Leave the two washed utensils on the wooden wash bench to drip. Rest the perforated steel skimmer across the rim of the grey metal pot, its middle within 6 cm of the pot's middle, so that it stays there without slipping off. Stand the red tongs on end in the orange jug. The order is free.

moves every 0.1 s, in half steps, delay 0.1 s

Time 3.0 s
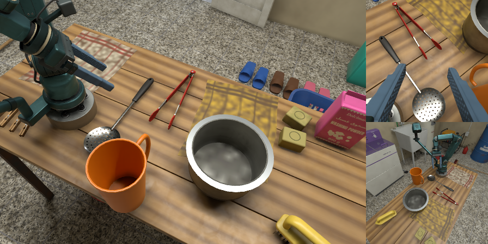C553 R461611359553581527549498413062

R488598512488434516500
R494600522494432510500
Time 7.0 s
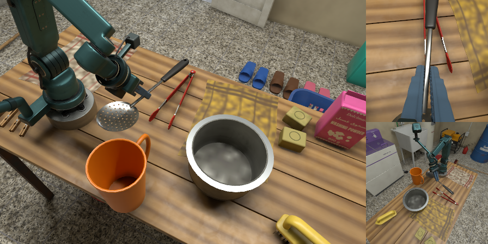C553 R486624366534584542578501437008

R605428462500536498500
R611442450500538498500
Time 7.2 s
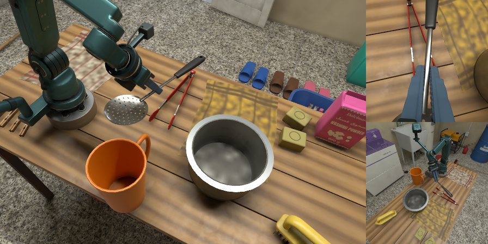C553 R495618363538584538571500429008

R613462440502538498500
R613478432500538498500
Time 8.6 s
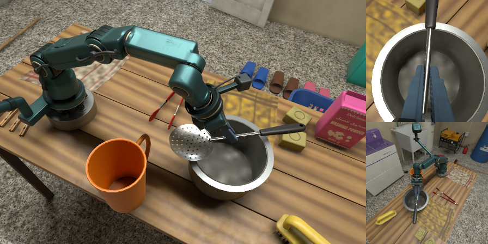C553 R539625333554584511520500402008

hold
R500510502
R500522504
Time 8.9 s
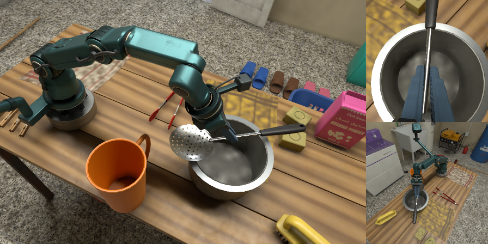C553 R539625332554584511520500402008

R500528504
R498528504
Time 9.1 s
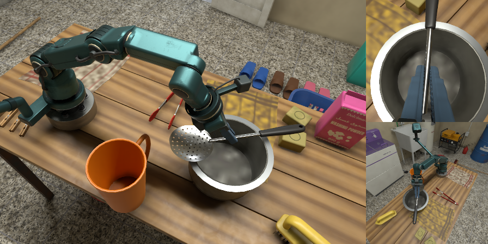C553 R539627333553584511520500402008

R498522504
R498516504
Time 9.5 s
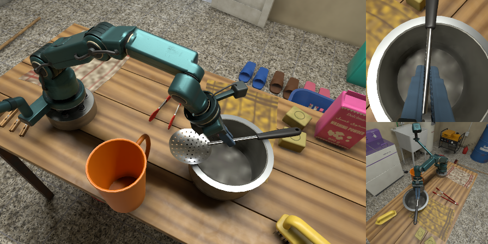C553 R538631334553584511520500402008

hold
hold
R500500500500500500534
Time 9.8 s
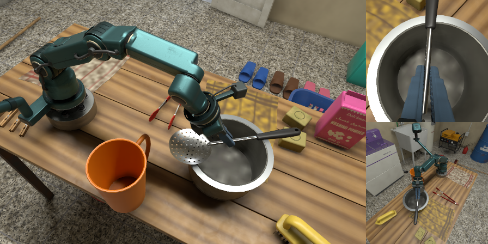C553 R538631334553584511520500402008

hold
hold
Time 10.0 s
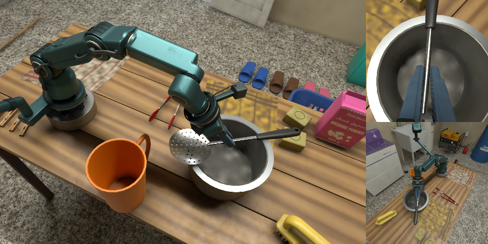C553 R538631334553584511520500402041

hold
R498488498500500500510
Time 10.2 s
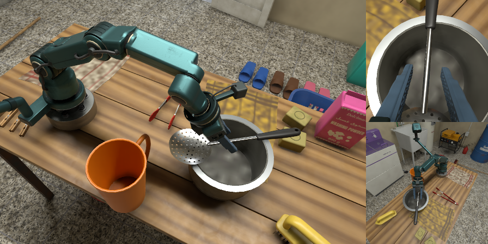C553 R538631334553584511520500402042

R492466498
R486436498498500500506
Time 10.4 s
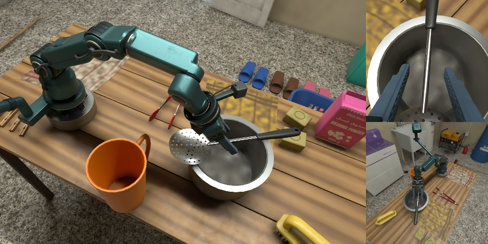C553 R538629333553584511520500402052

R478410504498498500500
R481410530494490502500
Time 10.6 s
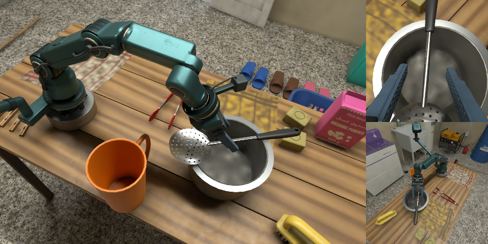C553 R536622333554584511521500402058

R488432572486480504500
R494462612478468506500
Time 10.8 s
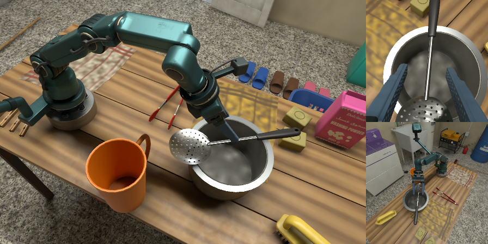C553 R535615338552585511525497403058

R497488632474462507500
R493506638474460505500
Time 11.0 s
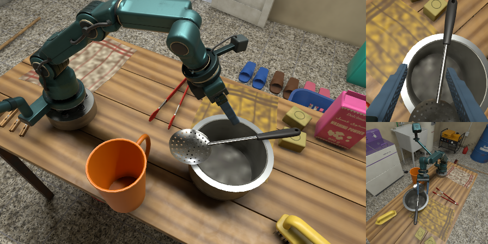C553 R535613349549586510536490407058

R487516638474460503500
R477524637476460503500
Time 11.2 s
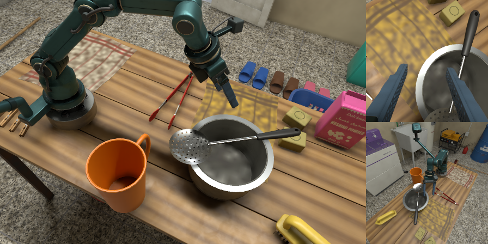C553 R534614361547588508546483413058

R469530635476458505500
R459538629476458507500
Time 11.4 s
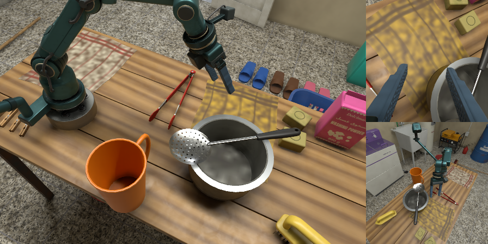C553 R532617373545589507557477421058

R449544625476458509500
R438550617476460513500
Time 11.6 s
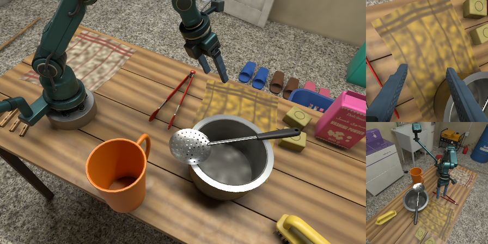C553 R528620384542590506567473430058

R430558611476460515500
R428566602476462515500
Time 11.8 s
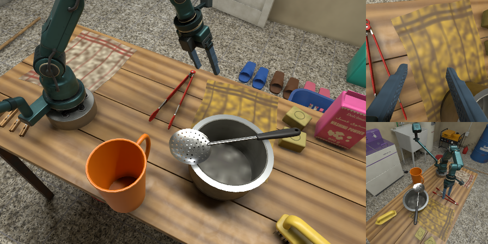C553 R523625394538592504575471441058

R428574592478466516500
R440580575482472514500
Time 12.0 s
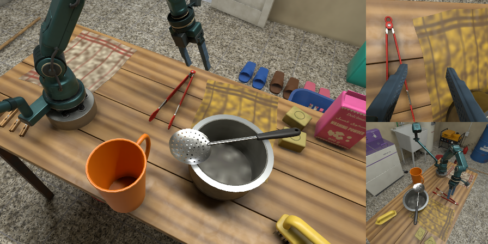C553 R516631402534594501582471452058

R459586553488482510500
R479584530494490506500
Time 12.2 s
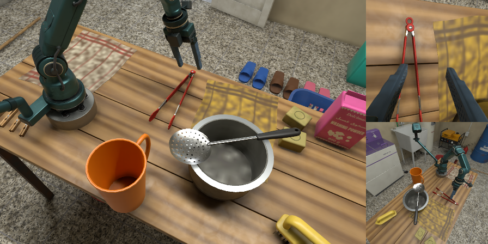C553 R512638407530595498587472459058

R494576514
R502556506
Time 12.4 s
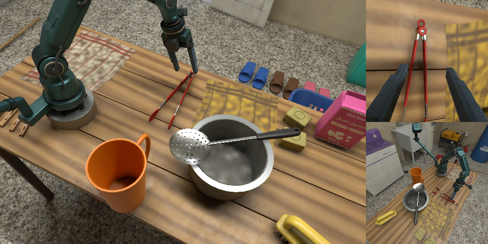C553 R511645409529596498588472460058

hold
hold
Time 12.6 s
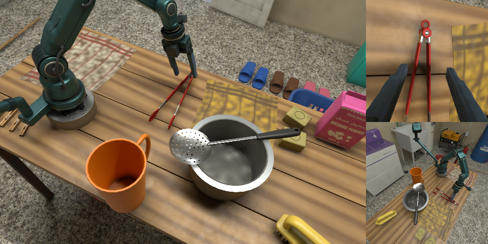C553 R512649409529596498588472460058

hold
R500500500
hold
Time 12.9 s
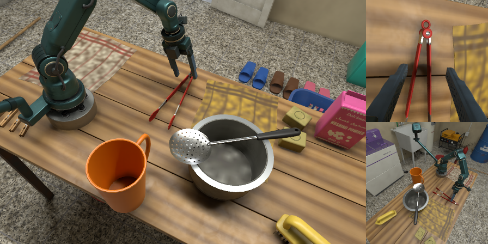C553 R512649409529596498588472460058

R500512500
R502530502
R504544502500498500492
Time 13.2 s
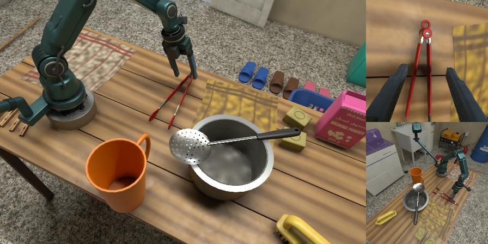C553 R512650409529596498588472460058

R504546502
R504536502500500500494
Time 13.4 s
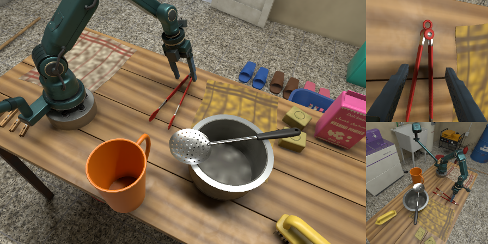C553 R512654410529596498588472461050

R504522502
R502510500
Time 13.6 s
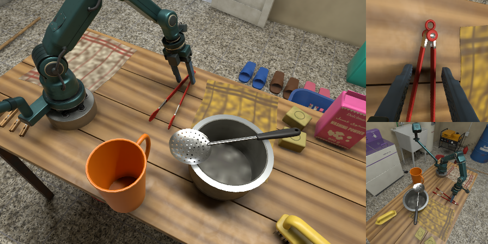C553 R512657410529596498588473461044

R500504500
hold
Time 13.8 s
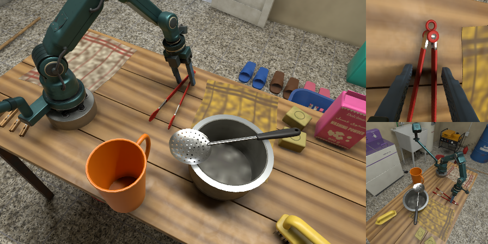C553 R513658410529596498588472461044

hold
R500500500500500500460
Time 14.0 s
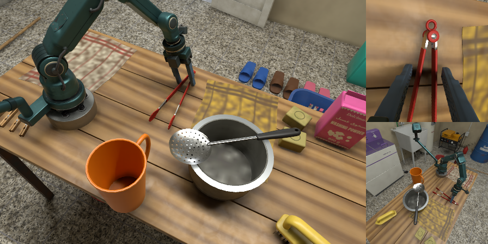C553 R512658410529596498588472461044

R500500500500500500460
R500500500500500500472
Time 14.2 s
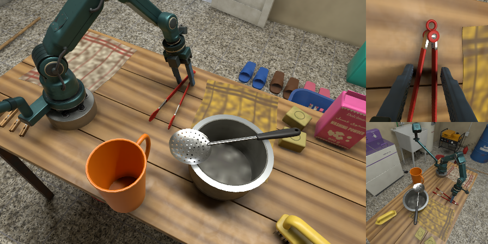C553 R512658410529596498588472461015

hold
hold
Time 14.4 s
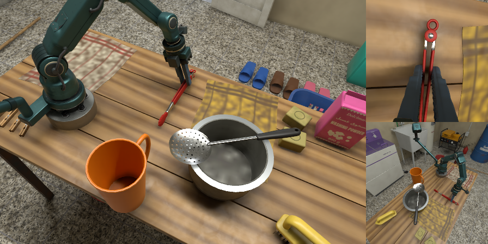C553 R512658410529596498588472461013

hold
R500474500
R502446498502500498500
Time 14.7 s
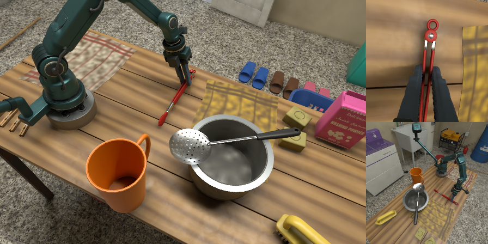C553 R512658410529596498588472461013

R508412486506502494500
R513392472510506490500
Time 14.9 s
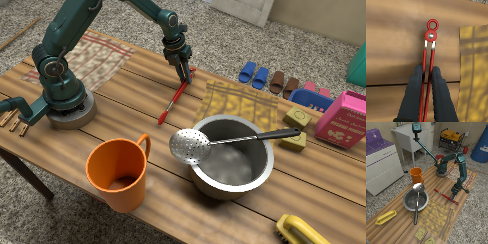C553 R513653409530595499587472460013

R519380456516510484500
R523374442520512480500
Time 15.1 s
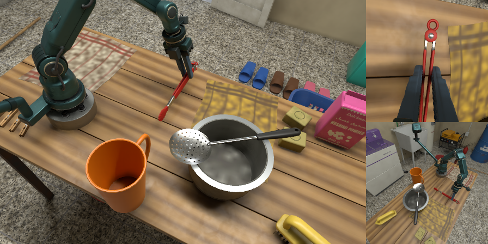C553 R514643407533594502586471458013

R523376432523516473500
R522376426523518469500
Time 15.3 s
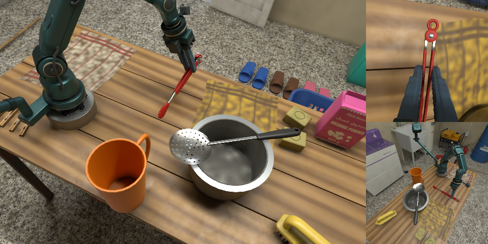C553 R516632402539592507582468453013

R518378420525520463500
R516380416523522462500
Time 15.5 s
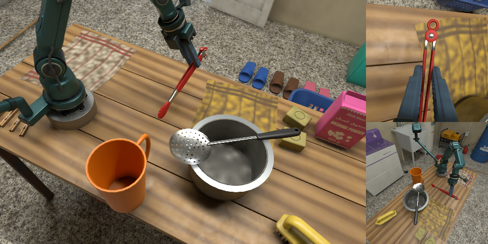C553 R518622395549587511576464446013

R510380410523524458500
R508382408523528456500
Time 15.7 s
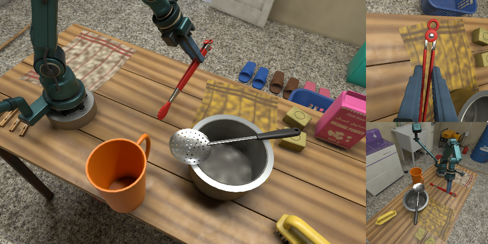C553 R519611388559579514568460438013

R504384404523530452500
R502388402521532452500
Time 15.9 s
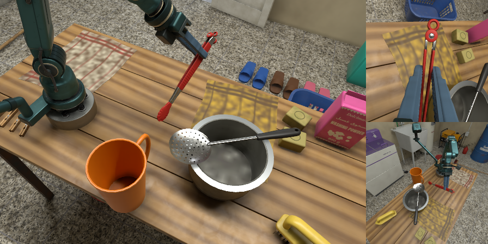C553 R519601380571569514557457430013

R500396398519536450500
R500406396517538452500
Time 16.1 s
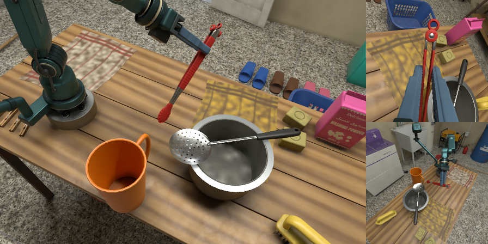C553 R519591372581557511543454422013

R496418394515542452500
R492428392513544454500
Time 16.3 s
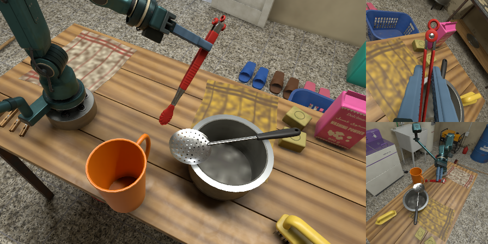C553 R519583363590544504527453416013

R486438390513548458500
R480444388513548460500
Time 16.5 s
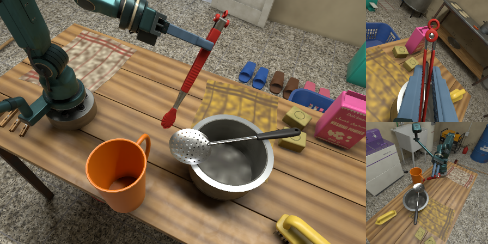C553 R519577354595531493509454411013

R474448391511550462500
R468452393511554464500
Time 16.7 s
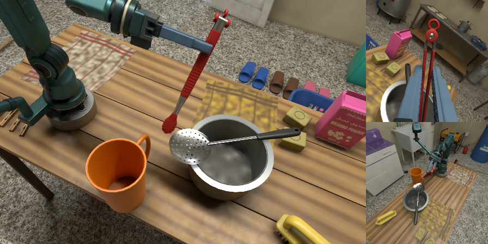C553 R517572345596520481491458410013

R460454395511556468500
R452458397513558472500
